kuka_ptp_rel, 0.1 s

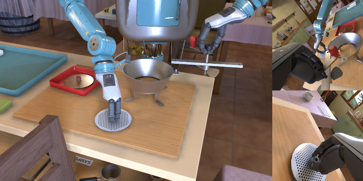R joints 78 27 -101 58 61 -34 41, 646 -199 35, 0 0 -100, 98 18 0, 12, tips 15 32 124, 22 59 126, 4 59 126. L joints 86 32 -79 71 113 -60 -43, 566 96 228, -4 -16 -99, -28 95 -14, 12, tips 15 -32 124, 21 -58 126, 4 -60 125. Torso joints 357. Base. Camera 1299 -175 521, -85 6 -52, 6 100 2

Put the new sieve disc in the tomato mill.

R: PTP_REL {A1 1.69, A2 1.36, A3 0.57, A4 2.78, A5 0.22, A6 -2.13, A7 0.24}
R: GRIP(0.0)
L: GRIP(0.0)
